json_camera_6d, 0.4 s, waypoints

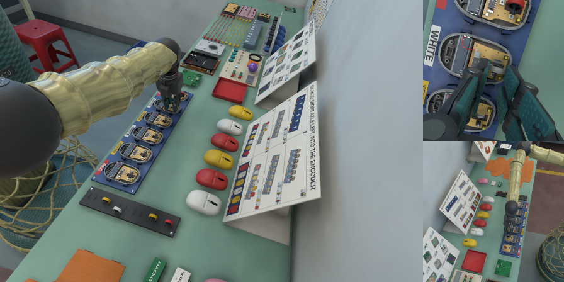R -149 -143 863, -7 49 87, 95 29 -9, 21. Camera 632, 13 -65 -75
{"arm": {"position": [-0.149, -0.143, 0.863], "rotation": [0.293, -0.820, 0.492, 0.953, 0.289, -0.086], "gripper": 0.021}}

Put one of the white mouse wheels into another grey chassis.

{"arm": {"position": [-0.151, -0.136, 0.869], "rotation": [0.301, -0.829, 0.471, 0.952, 0.294, -0.090], "gripper": 0.010}}
